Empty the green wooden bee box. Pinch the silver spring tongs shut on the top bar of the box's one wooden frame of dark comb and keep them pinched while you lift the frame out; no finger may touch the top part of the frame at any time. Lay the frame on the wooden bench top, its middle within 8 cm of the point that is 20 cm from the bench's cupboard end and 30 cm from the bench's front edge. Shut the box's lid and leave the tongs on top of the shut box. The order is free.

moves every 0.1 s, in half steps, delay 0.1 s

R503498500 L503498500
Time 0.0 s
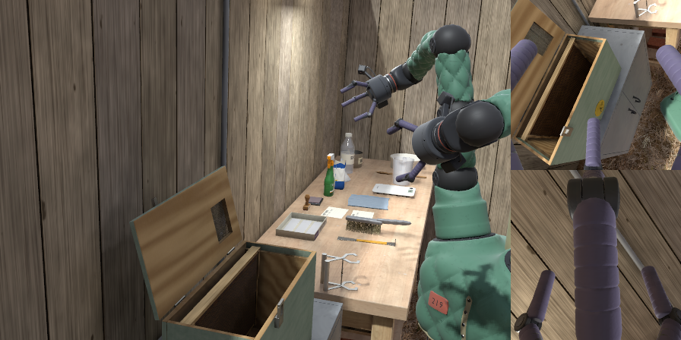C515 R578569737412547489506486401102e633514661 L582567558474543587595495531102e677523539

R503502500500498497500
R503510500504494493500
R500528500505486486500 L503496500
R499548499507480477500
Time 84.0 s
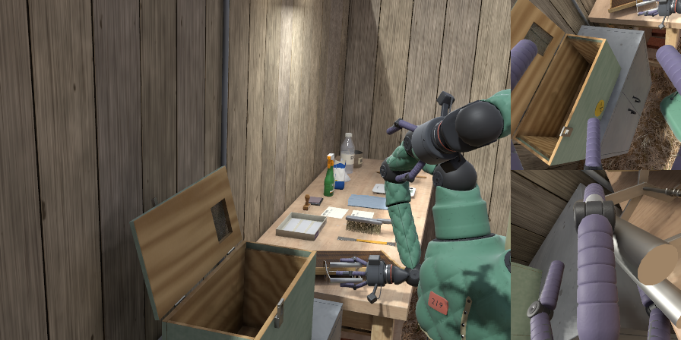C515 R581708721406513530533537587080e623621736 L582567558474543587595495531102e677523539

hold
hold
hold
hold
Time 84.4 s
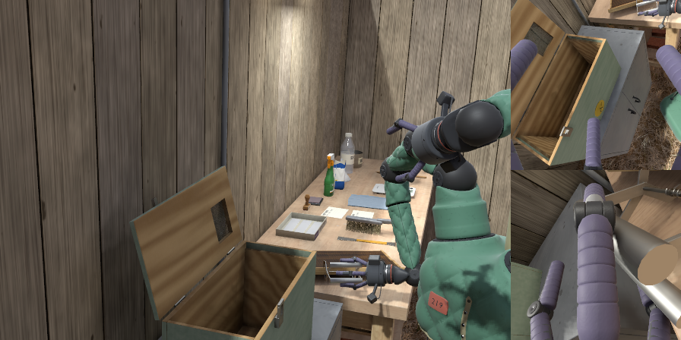C515 R581708721406513530533537587080e623621736 L582567558474543587595495531102e677523539

hold
hold
hold
hold
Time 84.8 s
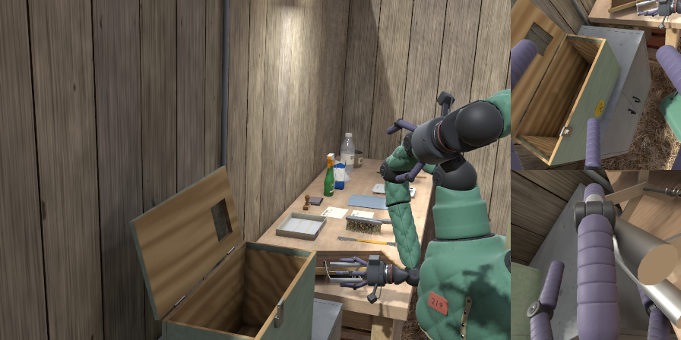C515 R581708721406513530533537587080e623621736 L582567558474543587595495531102e677523539

hold
hold
hold
hold
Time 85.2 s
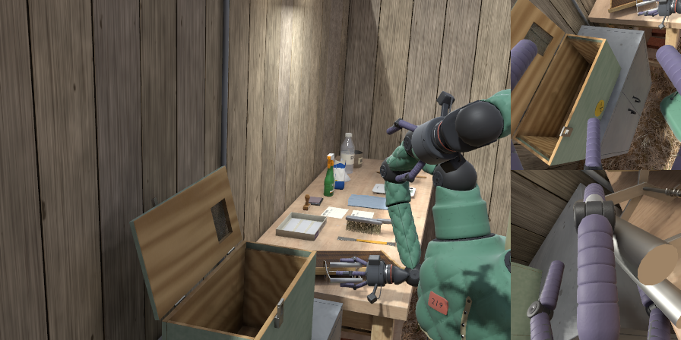C515 R581708721406513530533537587080e623621736 L582567558474543587595495531102e677523539

hold
hold
hold
hold
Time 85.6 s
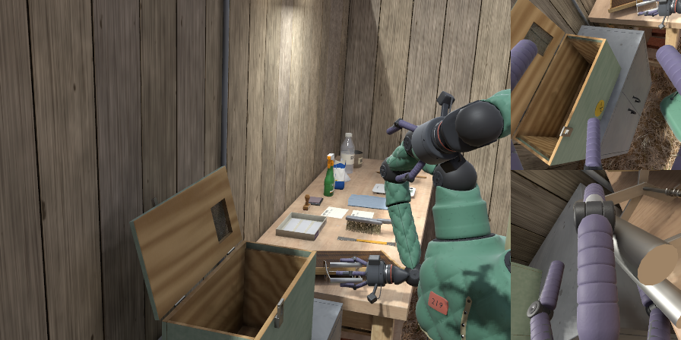C515 R581708721406513530533537587080e623621736 L582567558474543587595495531102e677523539

hold
hold
hold
hold
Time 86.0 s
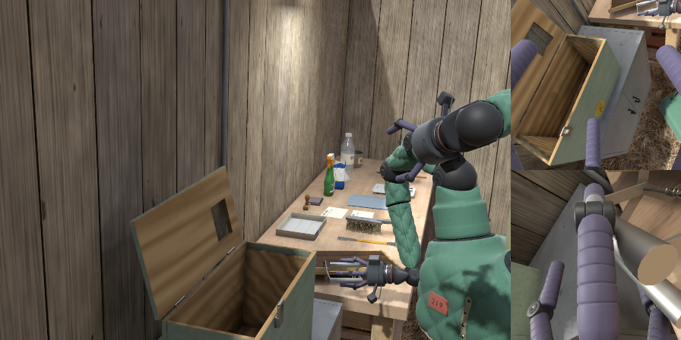C515 R581708721406513530533537587080e623621736 L582567558474543587595495531102e677523539

hold
hold
hold
hold
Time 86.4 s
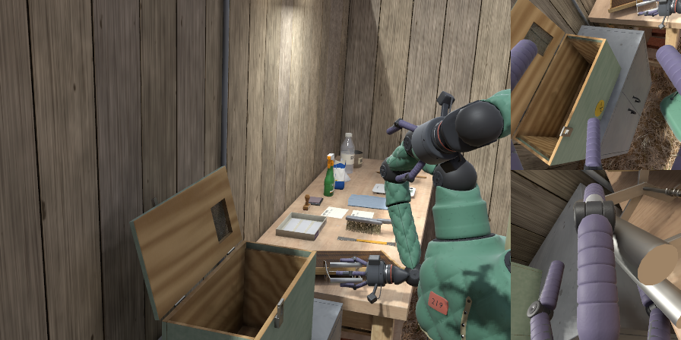C515 R581708721406513530533537587080e623621736 L582567558474543587595495531102e677523539

hold
hold
hold
hold
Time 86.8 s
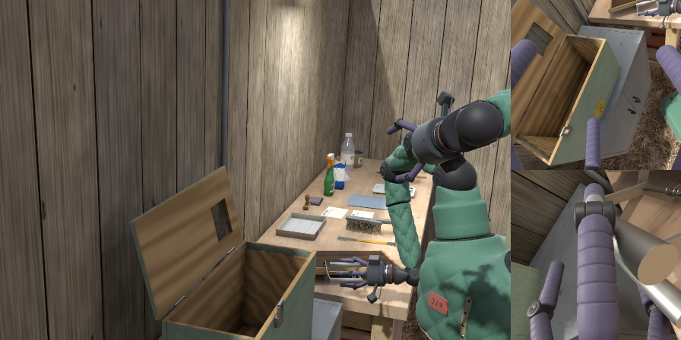C515 R581708721406513530533537587080e623621736 L582567558474543587595495531102e677523539

hold
hold
hold
hold
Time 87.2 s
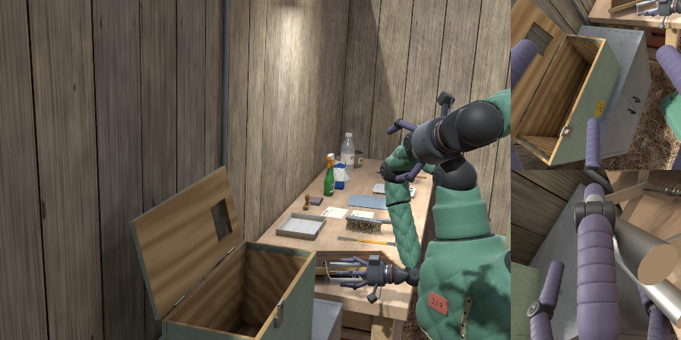C515 R581708721406513530533537587080e623621736 L582567558474543587595495531102e677523539

hold
hold
hold
hold
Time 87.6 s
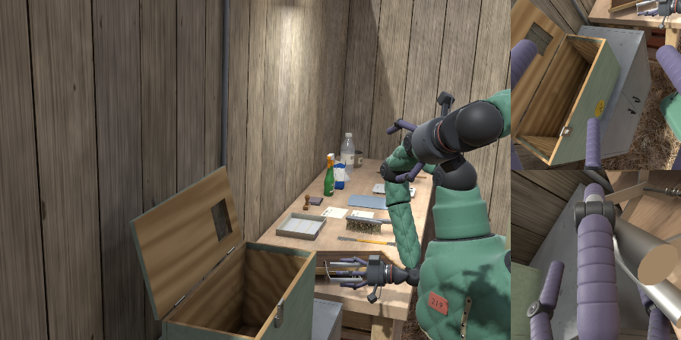C515 R581708721406513530533537587080e623621736 L582567558474543587595495531102e677523539

hold
hold
hold
hold
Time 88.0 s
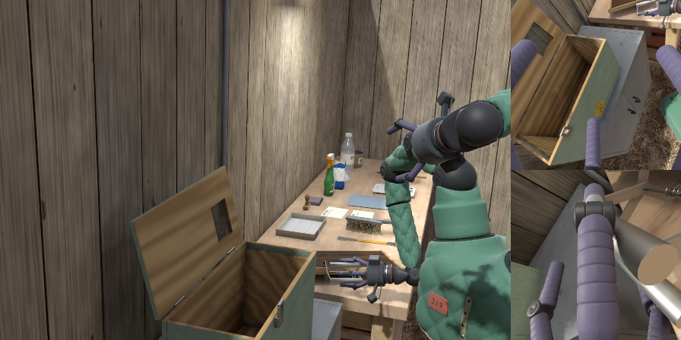C515 R581708721406513530533537587080e623621736 L582567558474543587595495531102e677523539

hold
hold
hold
hold
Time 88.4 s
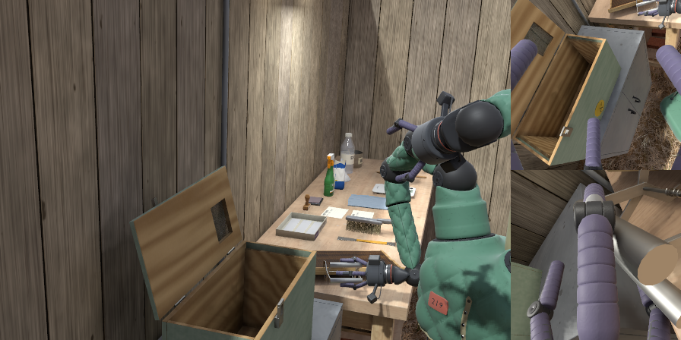C515 R581708721406513530533537587080e623621736 L582567558474543587595495531102e677523539

hold
hold
hold
hold
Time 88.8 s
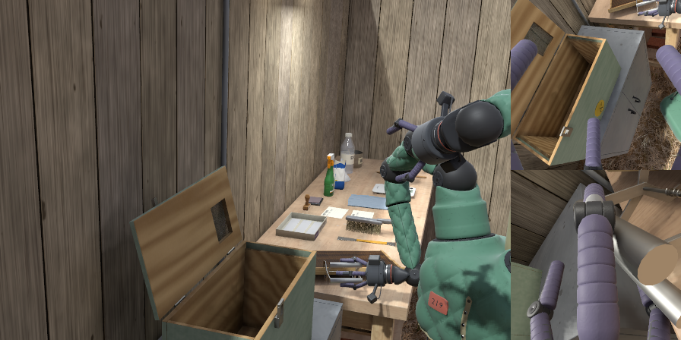C515 R581708721406513530533537587080e623621736 L582567558474543587595495531102e677523539

hold
hold
hold
hold
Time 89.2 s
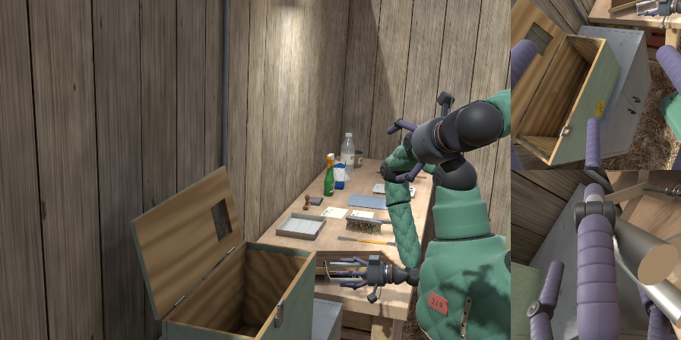C515 R581708721406513530533537587080e623621736 L582567558474543587595495531102e677523539

hold
hold
hold
hold
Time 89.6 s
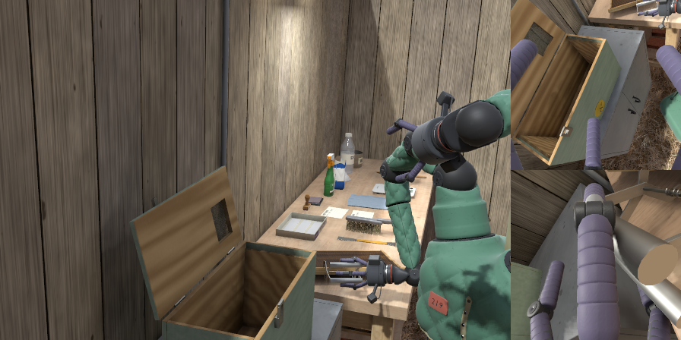C515 R581708721406513530533537587080e623621736 L582567558474543587595495531102e677523539

hold
hold
hold
hold
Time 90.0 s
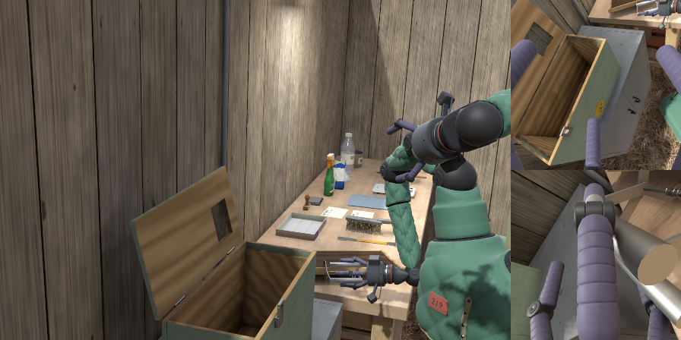C515 R581708721406513530533537587080e623621736 L582567558474543587595495531102e677523539

hold
hold
hold
hold
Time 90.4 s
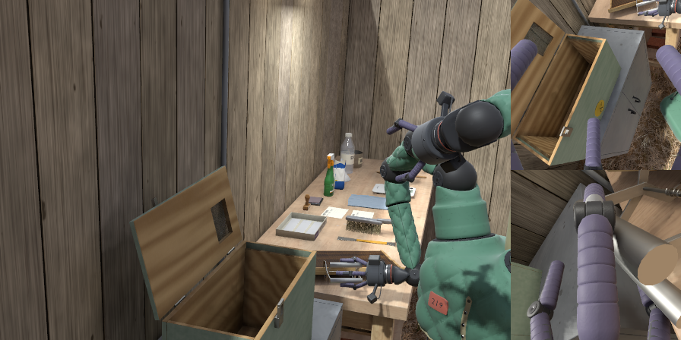C515 R581708721406513530533537587080e623621736 L582567558474543587595495531102e677523539

hold
hold
hold
hold
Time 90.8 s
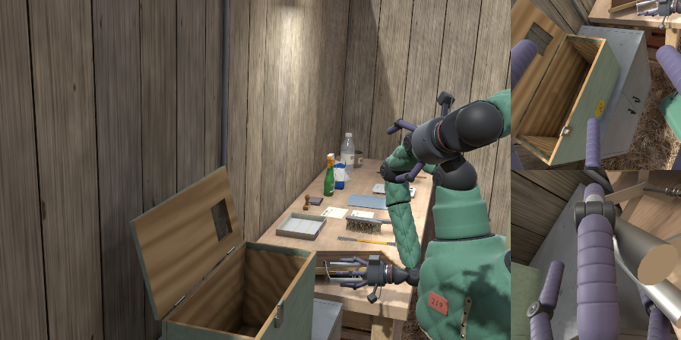C515 R581708721406513530533537587080e623621736 L582567558474543587595495531102e677523539

hold
hold
hold
hold
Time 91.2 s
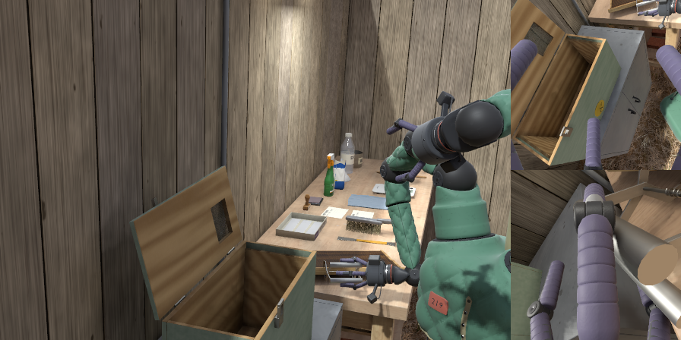C515 R581708721406513530533537587080e623621736 L582567558474543587595495531102e677523539

hold
hold
hold
hold
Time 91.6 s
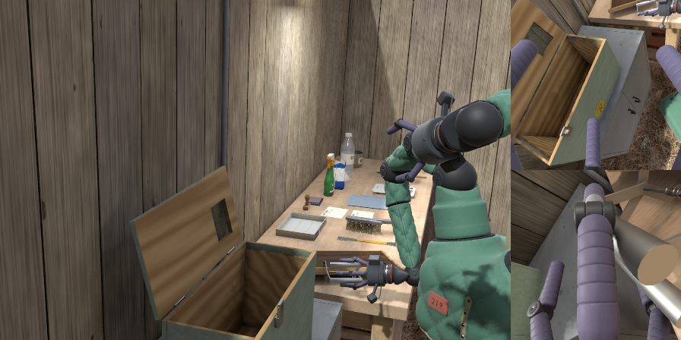C515 R581708721406513530533537587080e623621736 L582567558474543587595495531102e677523539

hold
hold
hold
hold
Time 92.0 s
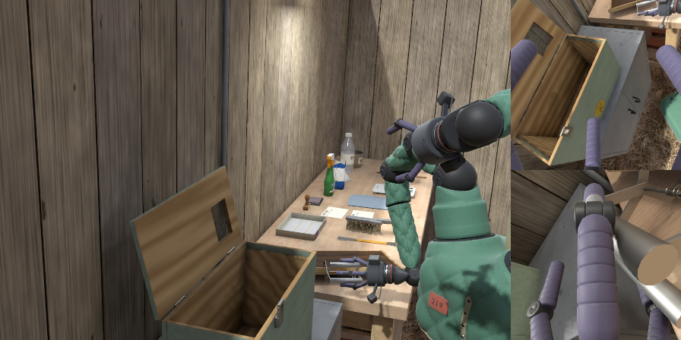C515 R581708721406513530533537587080e623621736 L582567558474543587595495531102e677523539

hold
hold
hold
hold
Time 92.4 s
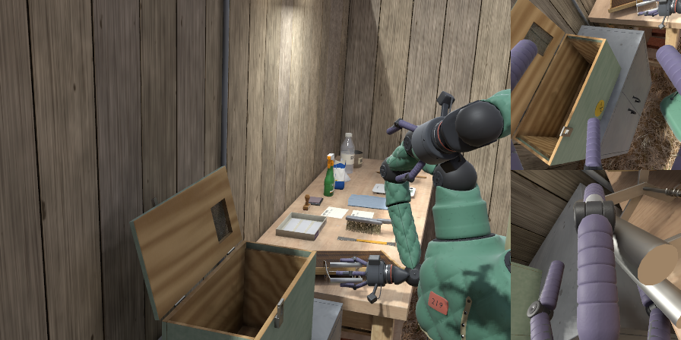C515 R581708721406513530533537587080e623621736 L582567558474543587595495531102e677523539

hold
hold
hold
hold
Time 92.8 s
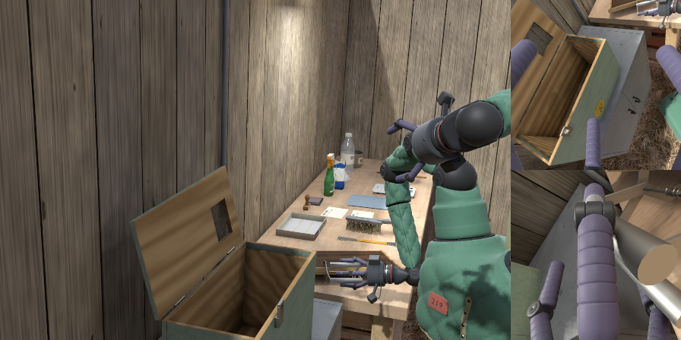C515 R581708721406513530533537587080e623621736 L582567558474543587595495531102e677523539

hold
hold
hold
hold
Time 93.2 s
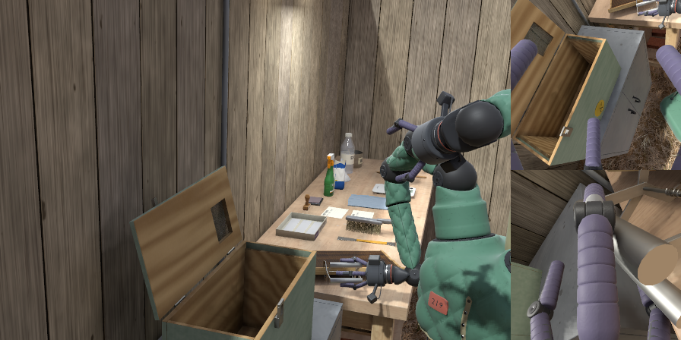C515 R581708721406513530533537587080e623621736 L582567558474543587595495531102e677523539

hold
hold
hold
hold
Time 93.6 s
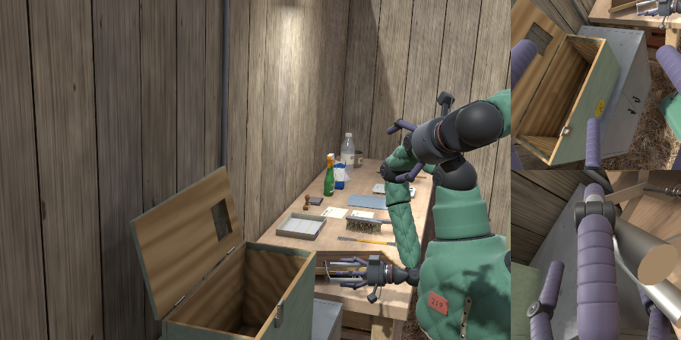C515 R581708721406513530533537587080e623621736 L582567558474543587595495531102e677523539

hold
hold
hold
hold
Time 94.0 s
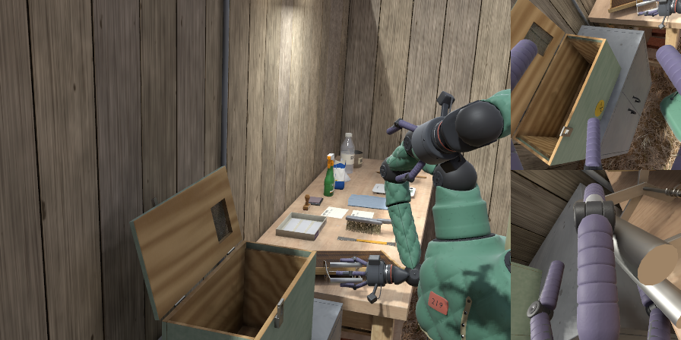C515 R581708721406513530533537587080e623621736 L582567558474543587595495531102e677523539

hold
hold
hold
hold
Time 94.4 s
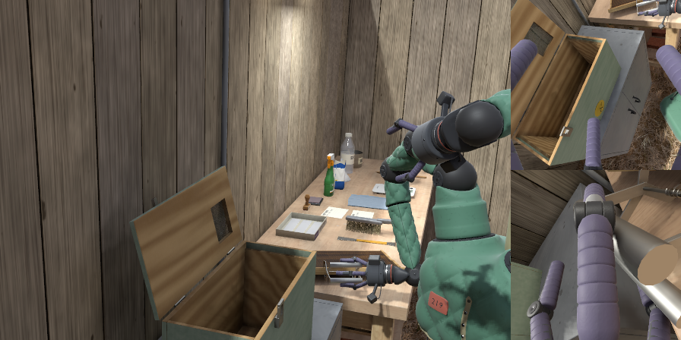C515 R581708721406513530533537587080e623621736 L582567558474543587595495531102e677523539

hold
hold
hold
hold
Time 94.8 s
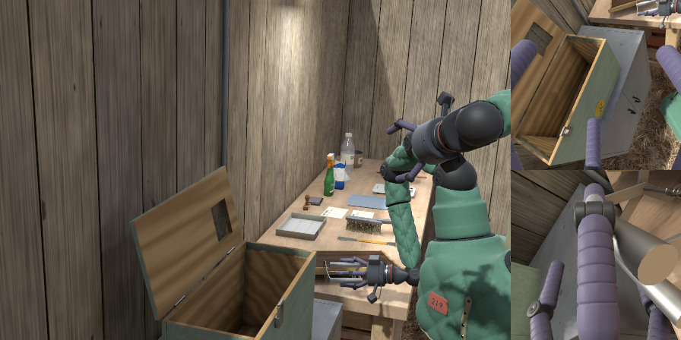C515 R581708721406513530533537587080e623621736 L582567558474543587595495531102e677523539

hold
hold
hold
hold
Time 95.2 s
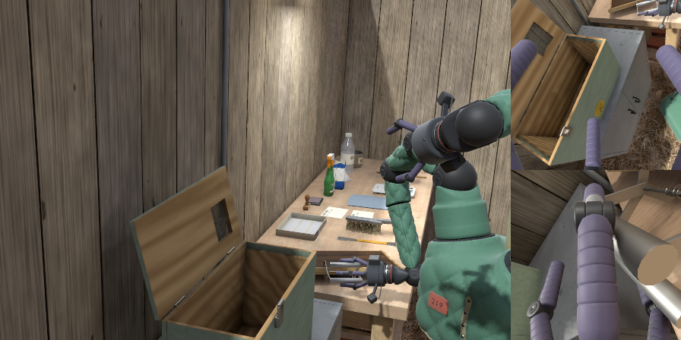C515 R581708721406513530533537587080e623621736 L582567558474543587595495531102e677523539

hold
hold
hold
hold
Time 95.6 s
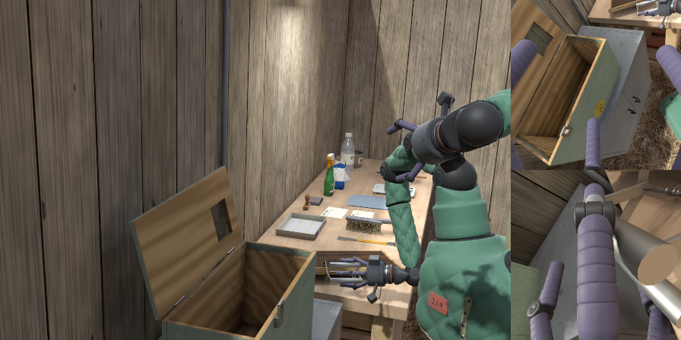C515 R581708721406513530533537587080e623621736 L582567558474543587595495531102e677523539

hold
hold
hold
hold
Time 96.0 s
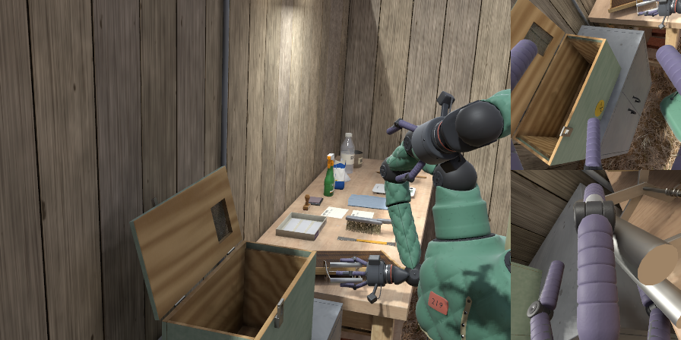C515 R581708721406513530533537587080e623621736 L582567558474543587595495531102e677523539

hold
hold
hold
hold
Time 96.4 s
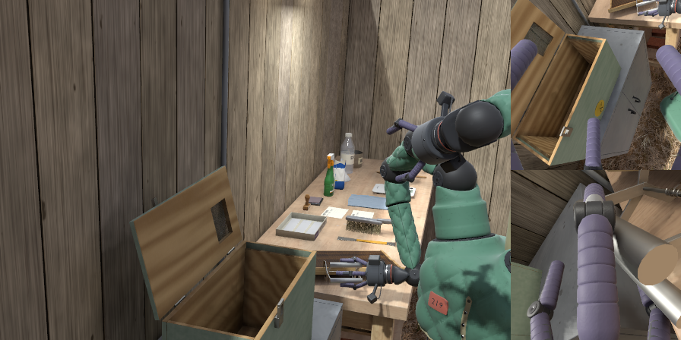C515 R581708721406513530533537587080e623621736 L582567558474543587595495531102e677523539

hold
hold
hold
hold
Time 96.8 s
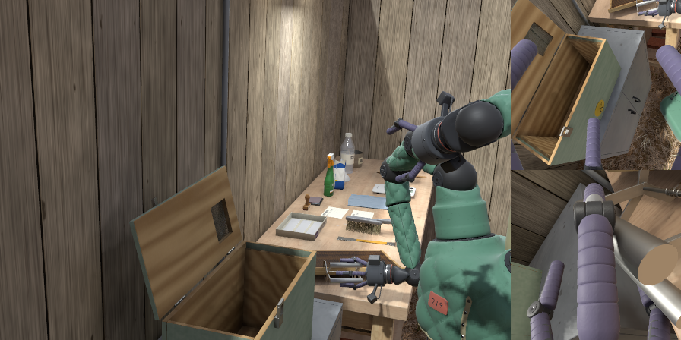C515 R581708721406513530533537587080e623621736 L582567558474543587595495531102e677523539

hold
hold
hold
hold
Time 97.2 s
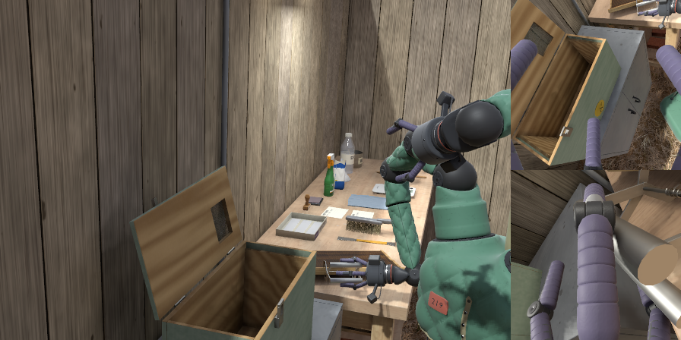C515 R581708721406513530533537587080e623621736 L582567558474543587595495531102e677523539

hold
hold
hold
hold
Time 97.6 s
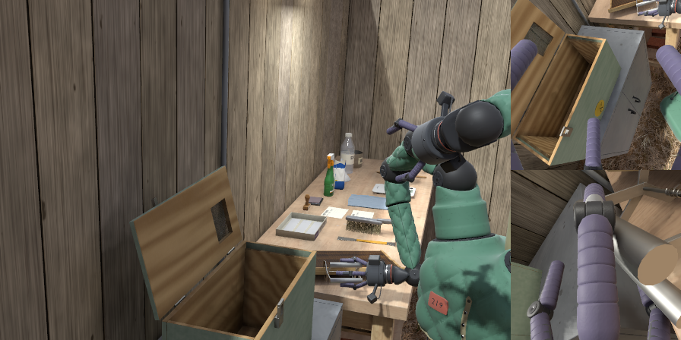C515 R581708721406513530533537587080e623621736 L582567558474543587595495531102e677523539

hold
hold
hold
hold
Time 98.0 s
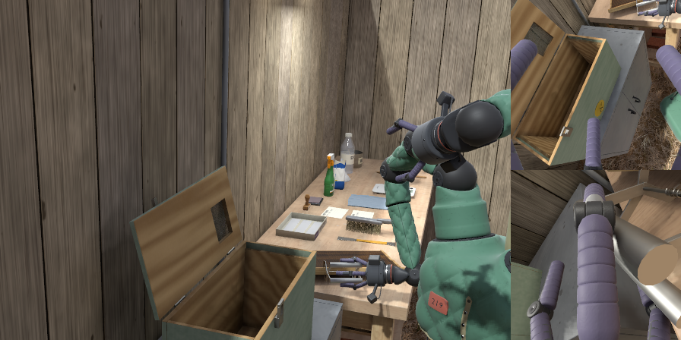C515 R581708721406513530533537587080e623621736 L582567558474543587595495531102e677523539

hold
hold
hold
hold
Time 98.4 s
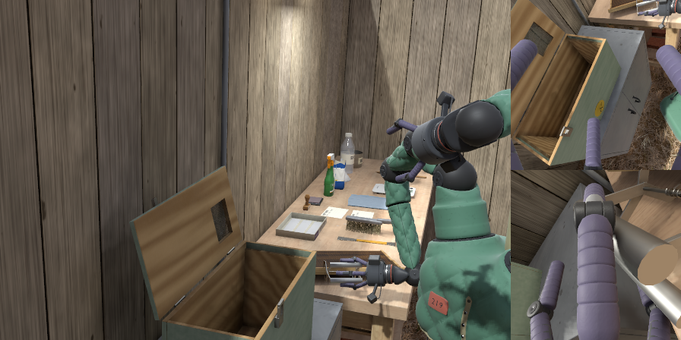C515 R581708721406513530533537587080e623621736 L582567558474543587595495531102e677523539

hold
hold
hold
hold
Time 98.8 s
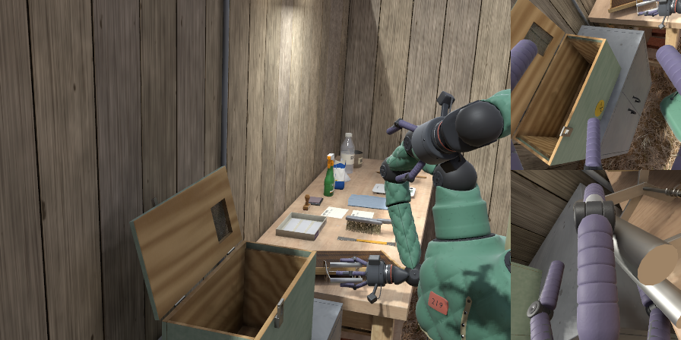C515 R581708721406513530533537587080e623621736 L582567558474543587595495531102e677523539

hold
hold
hold
hold
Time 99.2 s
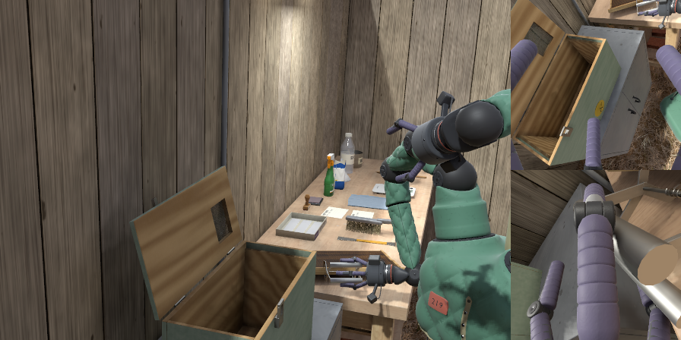C515 R581708721406513530533537587080e623621736 L582567558474543587595495531102e677523539

hold
hold
hold
hold
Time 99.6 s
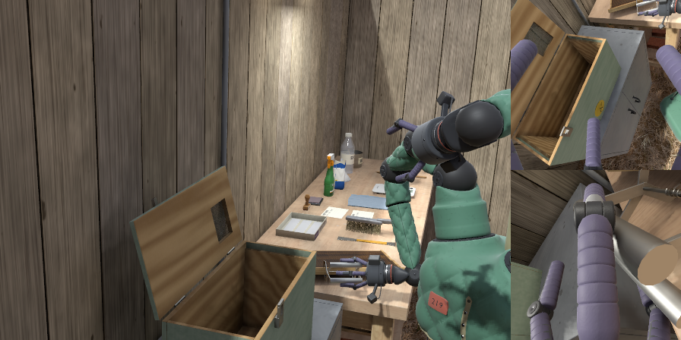C515 R581708721406513530533537587080e623621736 L582567558474543587595495531102e677523539

hold
hold
hold
hold
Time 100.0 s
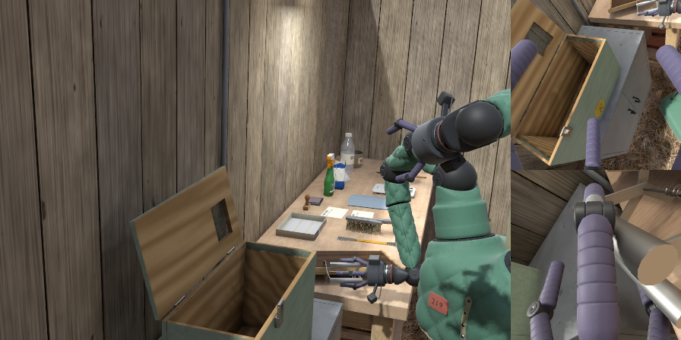C515 R581708721406513530533537587080e623621736 L582567558474543587595495531102e677523539

hold
hold
hold
hold
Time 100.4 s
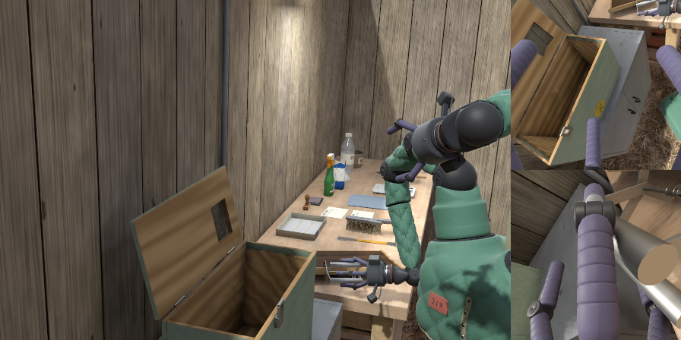C515 R581708721406513530533537587080e623621736 L582567558474543587595495531102e677523539

hold
hold
hold
hold
